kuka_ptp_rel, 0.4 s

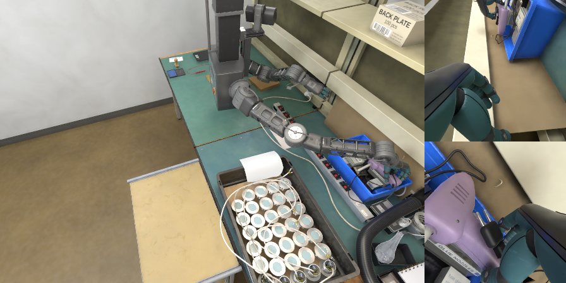R joints 70 59 -45 38 74 -56 -46, 639 -734 963, 10 -32 -94, 99 16 5, 35, tips 15 19 124, 26 69 125, 4 69 125, -13 68 122. L joints 56 -7 -59 99 8 -81 -10, 530 -186 1049, 72 15 -68, -33 93 -15, 44, tips 15 -17 125, 21 -76 126, 4 -77 126, -12 -77 122. Torso joints 280. Base. Camera -242 -1185 1921, 7 66 -75, 99 -16 -5

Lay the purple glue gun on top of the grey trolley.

R: PTP_REL {A1 0.78, A2 7.23, A3 -2.75, A4 11.85, A5 1.35, A6 -4.09, A7 7.01}
R: GRIP(19.5)
R: SET_index({index_x 0.1, index_y -1.5, index_z -0.7})
R: SET_ring({ring_x 1.1, ring_y -0.5, ring_z -0.8})
L: PTP_REL {A1 -0.05, A2 0.03, A3 -0.04, A4 -0.03, A5 -0.04, A6 0.10, A7 0.01}
L: GRIP(44.2)
